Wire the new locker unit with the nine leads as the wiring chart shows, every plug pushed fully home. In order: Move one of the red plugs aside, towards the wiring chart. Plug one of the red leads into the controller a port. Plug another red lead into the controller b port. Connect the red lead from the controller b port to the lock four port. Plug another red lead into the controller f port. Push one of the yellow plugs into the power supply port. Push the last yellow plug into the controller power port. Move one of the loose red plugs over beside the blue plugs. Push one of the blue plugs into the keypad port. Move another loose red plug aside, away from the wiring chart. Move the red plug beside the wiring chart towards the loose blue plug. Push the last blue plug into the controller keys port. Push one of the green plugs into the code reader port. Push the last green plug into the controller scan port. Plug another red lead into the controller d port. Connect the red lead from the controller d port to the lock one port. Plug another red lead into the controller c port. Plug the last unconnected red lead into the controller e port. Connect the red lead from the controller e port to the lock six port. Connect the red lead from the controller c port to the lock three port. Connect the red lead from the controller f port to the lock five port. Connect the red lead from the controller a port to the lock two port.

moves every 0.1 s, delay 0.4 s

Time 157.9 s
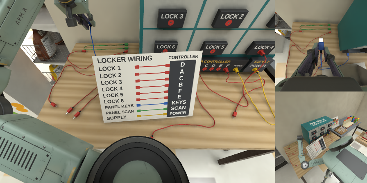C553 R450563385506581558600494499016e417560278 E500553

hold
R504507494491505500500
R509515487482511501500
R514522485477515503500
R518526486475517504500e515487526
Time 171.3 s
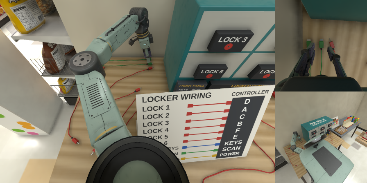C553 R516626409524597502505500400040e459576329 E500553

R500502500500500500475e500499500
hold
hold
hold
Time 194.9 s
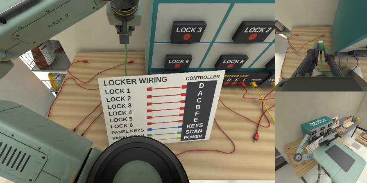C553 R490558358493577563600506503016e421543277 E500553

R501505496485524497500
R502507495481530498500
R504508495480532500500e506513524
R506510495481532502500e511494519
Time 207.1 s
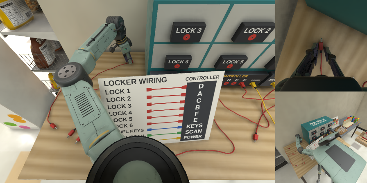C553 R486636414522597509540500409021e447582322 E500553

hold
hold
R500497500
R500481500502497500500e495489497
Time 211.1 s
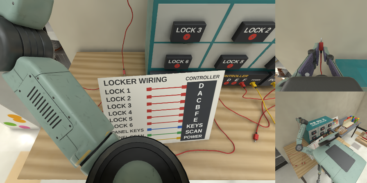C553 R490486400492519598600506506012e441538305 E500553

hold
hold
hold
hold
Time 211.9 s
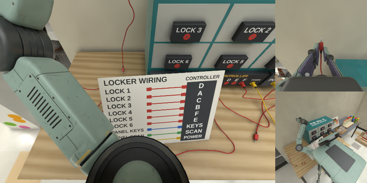C553 R490486400492519598600506506012e441538305 E500553

R500513487492508499500
R499527472484516499500
R497536463479521500500
R498542459475523501500
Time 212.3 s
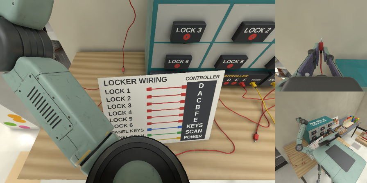C553 R490486400492519598600506506012e441538305 E500553

R500544456474523503500e489514494
R500544454475522505500e490509492
R501543454477520506500e486500481
R502544454477518507500e484493472
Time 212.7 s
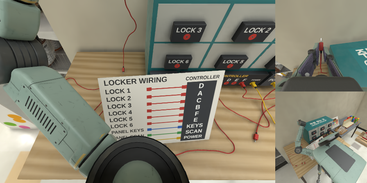C553 R489500386519545587597503477012e435546302 E500553

R506543455479515507500e486490471
R510544456479514508500e490491476
R516544460480512508500e496491486
R523544463480511508500e501495498
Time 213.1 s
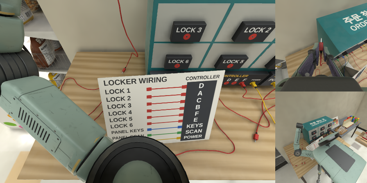C553 R490517369535570563588499452012e430548298 E500553

R531543469481508508500e507497510
R537541475482506507500e512496518
R542539480484503506500
R544537485486500504500
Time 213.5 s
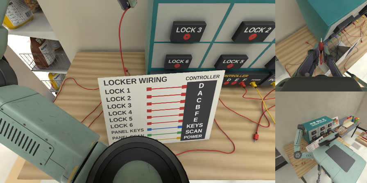C553 R495536351535588533578493438012e425545288 E500553

R548536490487498503500
R550533495489496502500
R552531497491494501500
R552529500493493500500
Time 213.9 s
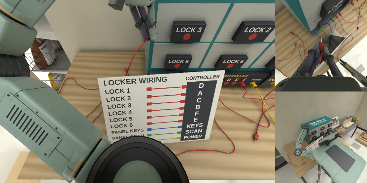C553 R512553341527596508575484435012e430543294 E500553

R553528502494492500500
R554528503495492500500e536511534
R554527503496491500500e537514533
R554527503496491500500e540507528
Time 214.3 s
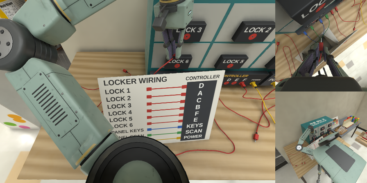C553 R534567339524597494579477444012e440542307 E500553

R553526503497491501500e540500521
R553526503498490501500e543502520
R553525503500490501500e546514522
R554526504501489502500
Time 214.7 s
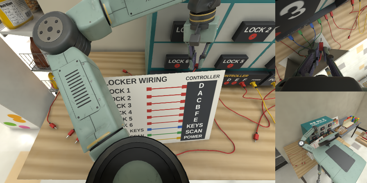C553 R557580340524596489586474456012e456545321 E500553

R555528504502488503500
R553528504505488504500
R552530505509487505500e556494502
R550532507513486507500e560498499
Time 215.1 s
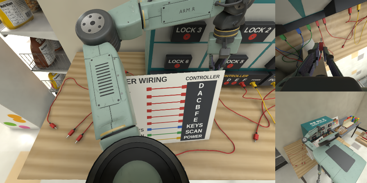C553 R580591341523597489592475469012e475547330 E500553

R546534508517485509500e564506497
R539534509518486510500
R527530508514490507500
R516525506509494504500
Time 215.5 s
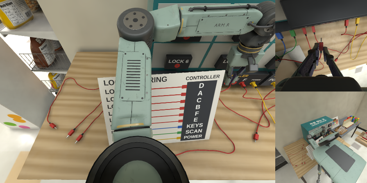C553 R602604343515599501598485485012e499548335 E500553

R506522505504497501500
R502520504
R500513503
hold
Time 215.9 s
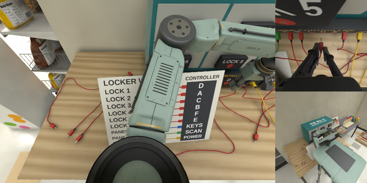C553 R616618346500597523600500501012e525551332 E500553

hold
hold
R500500500
hold
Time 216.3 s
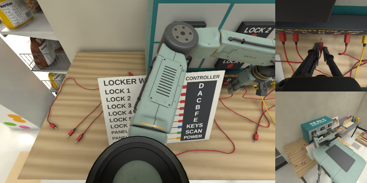C553 R618625347500597525600500502012e528555332 E500553

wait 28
R500500504500499501500e502497498
R501500507
R501500507500499500500
R501500505
R500500505
R500500504
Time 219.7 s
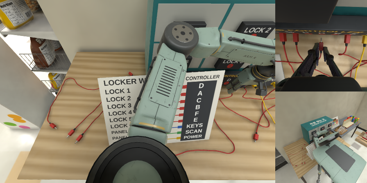C553 R618625348499597525600500503012e529555332 E500553

R500500503
hold
hold
R500500505
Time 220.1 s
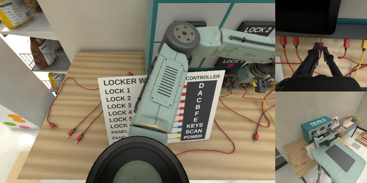C553 R618625351499597525600500503012e529555332 E500553

R500501509
R499502511
R499503511
R500504510504500500500
R500505508505500500500
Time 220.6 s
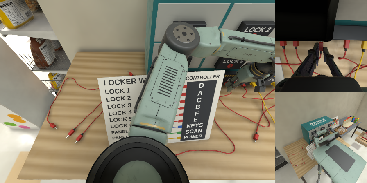C553 R618625351499597524600500503012e529555332 E500553

R500502503502500500500
R500500502498500500500
R500499501
hold
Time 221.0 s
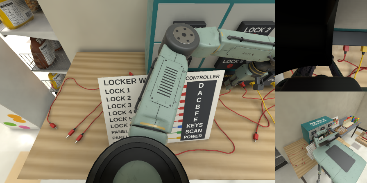C553 R618625354499597525600501503012e529556332 E500553

hold
R500500501500500500512
hold
hold
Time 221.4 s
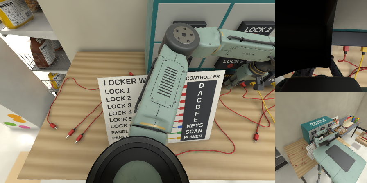C553 R618625353498597525600501503012e529556332 E500553

hold
hold
hold
R500494498e500492498
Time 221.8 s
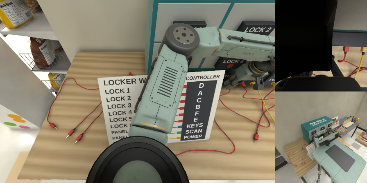C553 R618625354499597525600501503019e529556332 E500553

R500484494
R498477491
R492478492500499500500
R485480494500499500512
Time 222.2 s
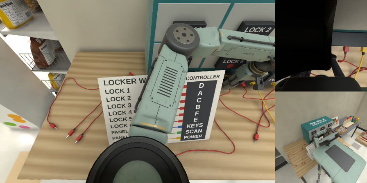C553 R618625354498597525600501503024e529556332 E500553

R478481496499499499500
R473481496499499499500e471496506
R470480497500498499500e468498506
R466480497500498499500e465493503
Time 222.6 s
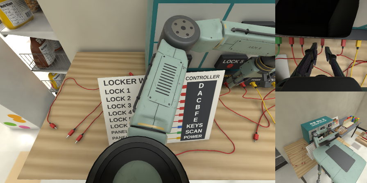C553 R616616350499597525600500504024e527551331 E500553

R462478497500498499500e461496503
R456477497499498499500e456503504
R452477498499497498500
R450479498499497498500
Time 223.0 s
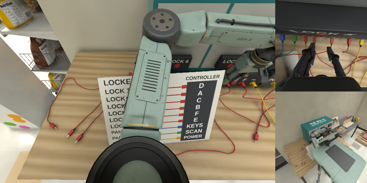C553 R604607349500597525600498506036e515548333 E500553

R446479498499497498500
R444482499499497498500e444495486
R444486501499497499500e446498483
R445490502499496499500e447504482
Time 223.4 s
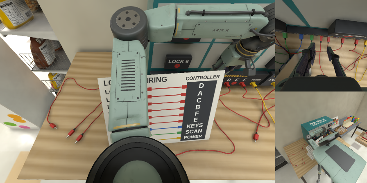C553 R584597347503597525599495509036e496547334 E500553

R448494502499497498500e450507480
R452497504499497499500e455505478
R455499504499497499500e458503475
R459501504499497499500e464505476
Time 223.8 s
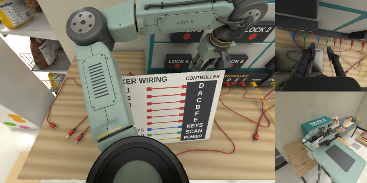C553 R560590347505597525599492514036e471545328 E500553

R459502505500497499500
R457505507500496499500
R451509509500496499500
R449514513500495499500e465520469
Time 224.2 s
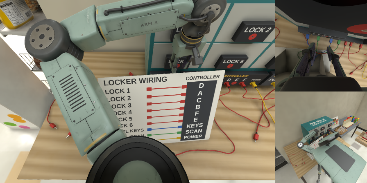C553 R540589348507597524598489518036e451548319 E500553

R450519518501494500500e471519471
R453524526501493501500e479519478
R462528532500492502500e489517490
R470532536500492503500e498512500
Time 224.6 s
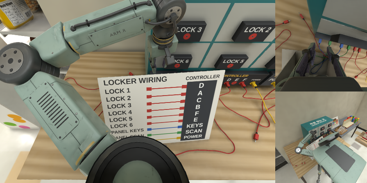C553 R520591351508597525596486523036e435555307 E500553

R478534539500492504500
R483535539500492504500
R485538539500492504500
R489535530500493503500
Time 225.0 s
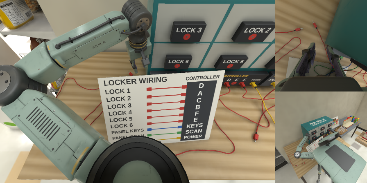C553 R501603363504597526593487534036e426564298 E500553

R494526518501496502500e505507507
R498516508e502505503
R499507503e501501501
Re500500500
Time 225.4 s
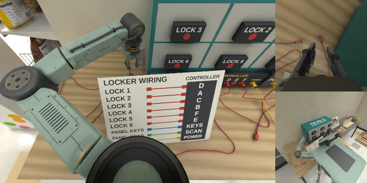C553 R492620380495597524589493545036e430571304 E500553

hold
hold
R500507500505501503494
R500513500511503506500
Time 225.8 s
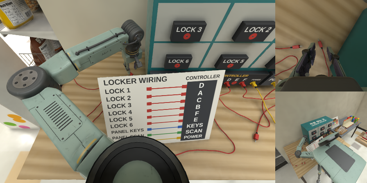C553 R492624383494597525588493546036e430571305 E500553

R501515499512503506500
R501514499510502504500
R501516500505502502500
R500517500
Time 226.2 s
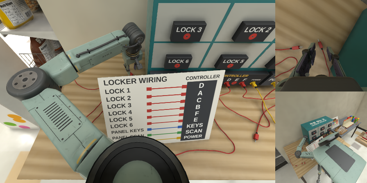C553 R492626383492595530589494545033e430572305 E500553

R500511500e500502500
R500503499500500500470
hold
hold
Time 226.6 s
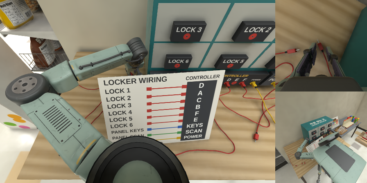C553 R492633382488590541591494541030e428576302 E500553

hold
hold
hold
hold
